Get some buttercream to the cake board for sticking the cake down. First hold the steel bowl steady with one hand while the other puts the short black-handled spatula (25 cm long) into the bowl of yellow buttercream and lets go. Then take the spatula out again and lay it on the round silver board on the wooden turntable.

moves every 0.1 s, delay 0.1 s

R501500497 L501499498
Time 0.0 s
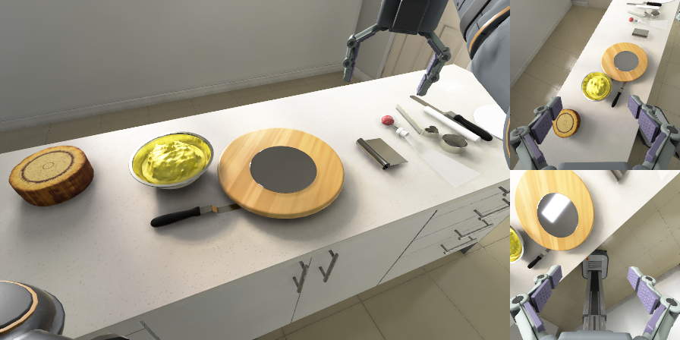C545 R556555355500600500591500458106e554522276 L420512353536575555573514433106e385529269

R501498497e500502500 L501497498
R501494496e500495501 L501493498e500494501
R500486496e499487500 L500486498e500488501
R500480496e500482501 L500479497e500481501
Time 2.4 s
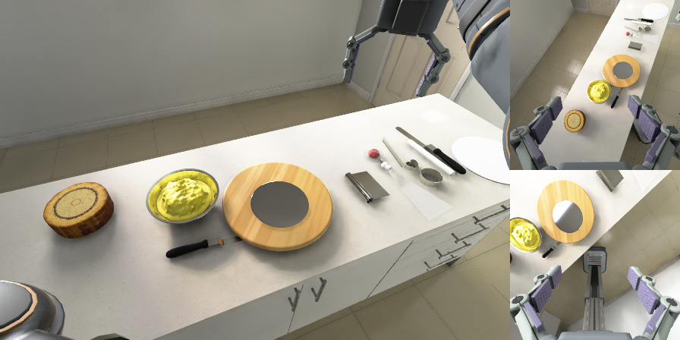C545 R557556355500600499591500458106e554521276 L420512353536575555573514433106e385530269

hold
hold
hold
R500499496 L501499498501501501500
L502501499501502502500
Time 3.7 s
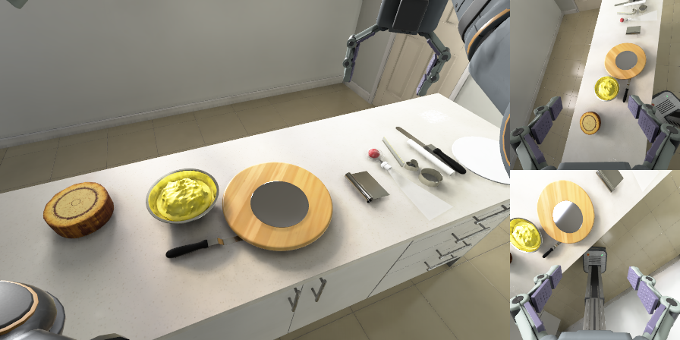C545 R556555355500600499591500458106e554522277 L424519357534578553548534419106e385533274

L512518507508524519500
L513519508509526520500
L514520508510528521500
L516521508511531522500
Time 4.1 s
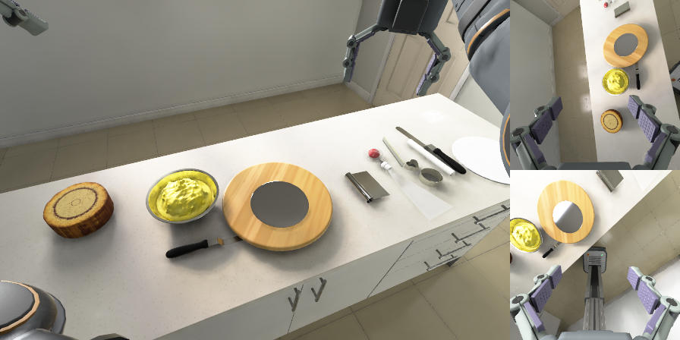C545 R556555355500600499591500458106e554522276 L428526361531580551510551414106e386537279

L517523508511533524500
L517525509511535524500
L517527510511536525500
L518530510511538525500
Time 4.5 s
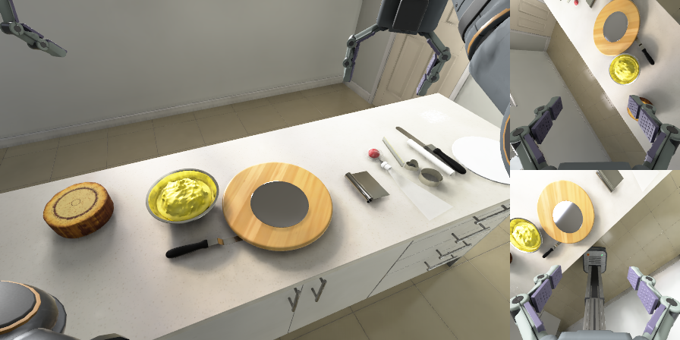C545 R556555355500600499591500458106e554522276 L433533364529582550465558426106e387542283

L518534511510539525500
L518538512509540525500
L516544513508541524500
L514550512506541523500e508525516
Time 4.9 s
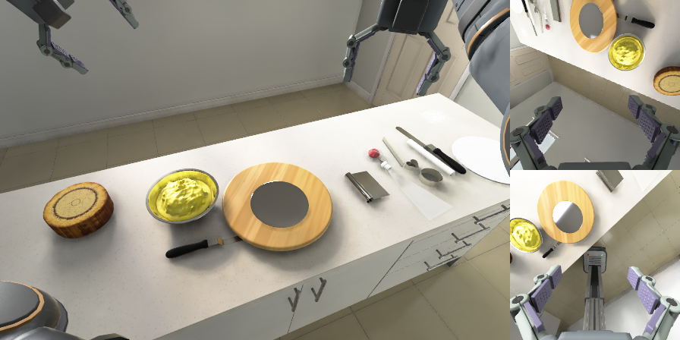C545 R556555355500600499591500458106e554522276 L441548370526585546415543469106e389551291

L512557511504542522500e510530516
L510565510502542521500
L507572507500542520500
L505578503499542518500
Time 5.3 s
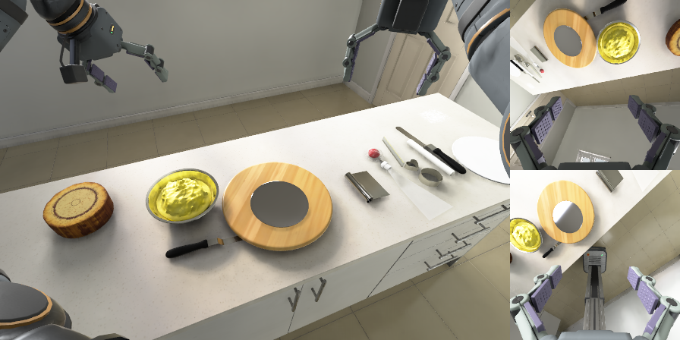C545 R556555355500600500591500458106e554522276 L445570375525590536404518522106e393562296

L502583497497543516500
L499587490496543514500
L497589483495543513500
L495590477494543511500
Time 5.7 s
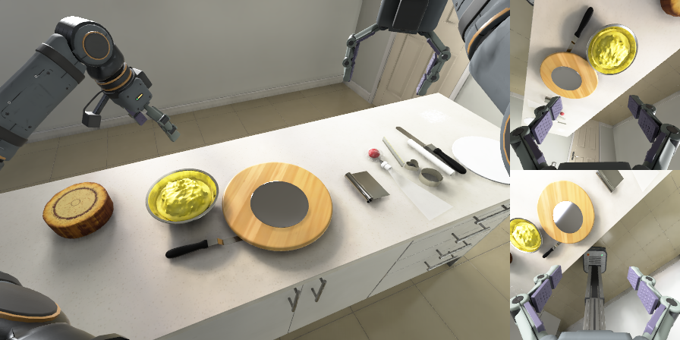C545 R556555355500600499591500458106e554522276 L446602375522596519428502570106e396575296

L493591471493543510500
L491592466493542508500
L488594461492541508500
L485596458491537509500
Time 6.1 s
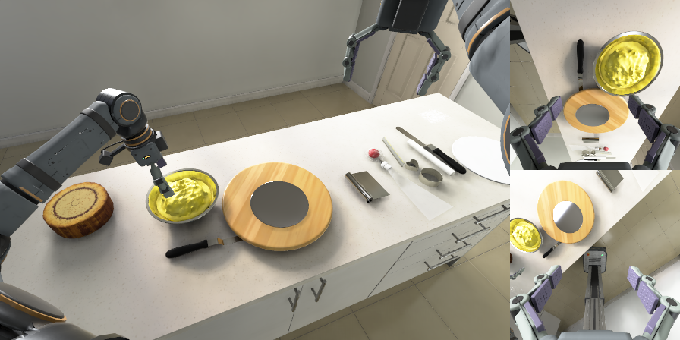C545 R556555355500600499591500458106e554522276 L443637365516599500475504597106e400591290

L485589461491528512500
L489572471493515515500
L496551484496504518500
L504533494499496519500
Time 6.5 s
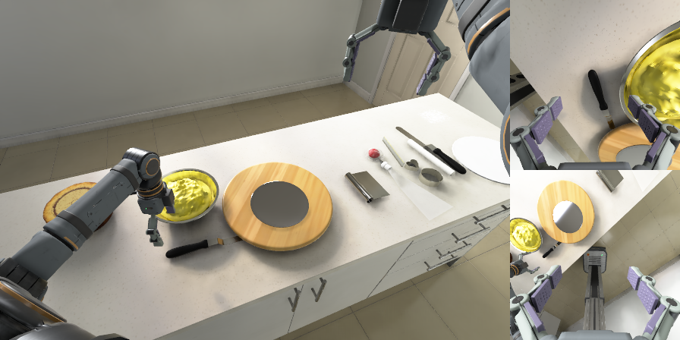C545 R556555355500600499591500458106e554522276 L438669353499599486506514599106e413609283

L510521500500492519500
L514512502501490518500
L516507502501490517500
L519503502502491517500
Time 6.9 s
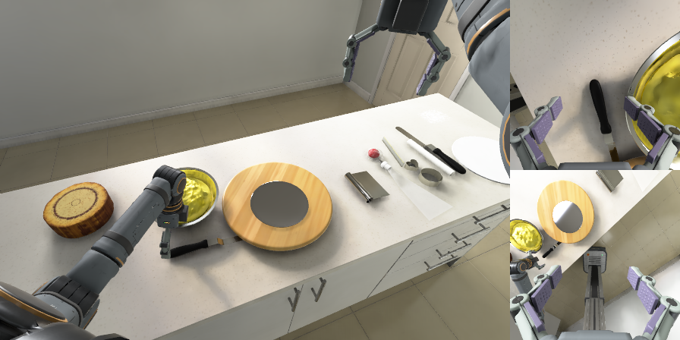C545 R556555355500600500591500458106e553522277 L440677353480597485495515599105e425617284

L521501501501492516500
L523497500501493514500
L524494499501494513500
L523492499501495512500
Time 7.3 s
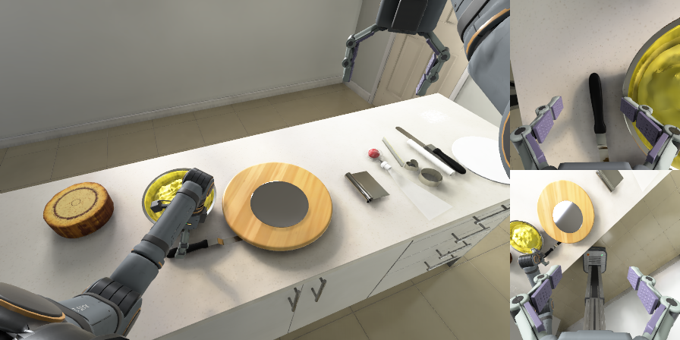C545 R556555355500600499591500458106e553522277 L448677353461591484481509598105e445621285

L522490499501496511500
L520489499502496510500
L518488499502497509500
L516488500502497507500
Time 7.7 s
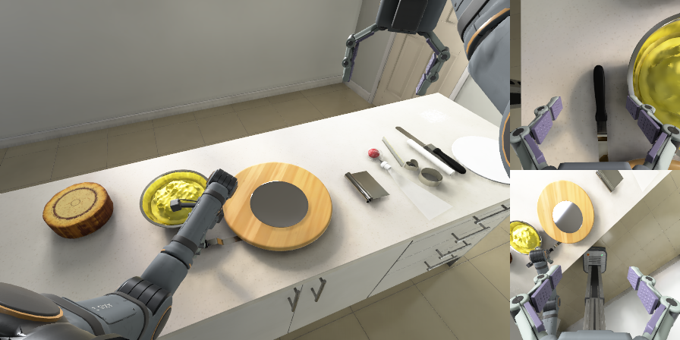C545 R556555355500600499591500458106e553522276 L456675352450585483475505597106e456622286

L513489500502498506500
L510492499502498505500
L507494498
L505496498
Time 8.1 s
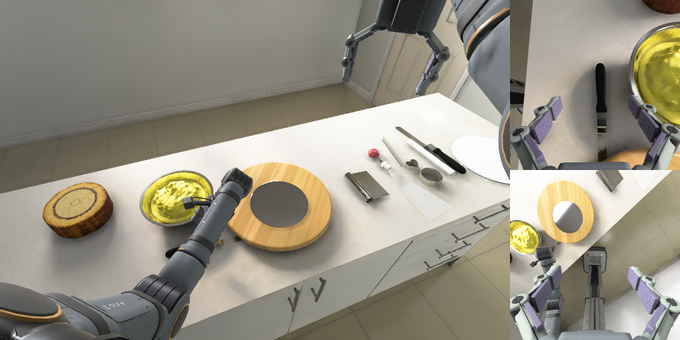C545 R556555355500600499591500458106e553522276 L460672353444581483472500596106e461621286

hold
L501498499
hold
hold
hold
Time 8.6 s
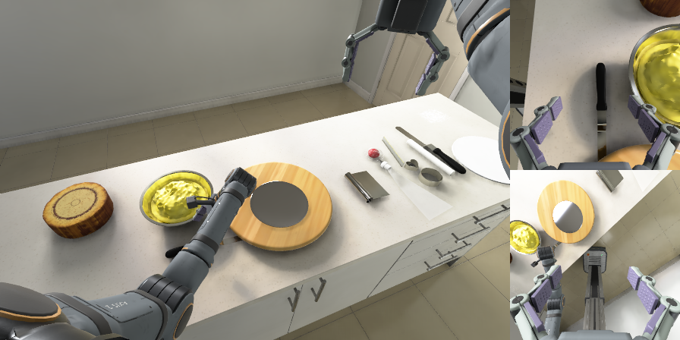C545 R556555355500600499591500458106e553522276 L461671353444581483472500596106e461621286

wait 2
L500498497
hold
L500498497
hold
L501498498
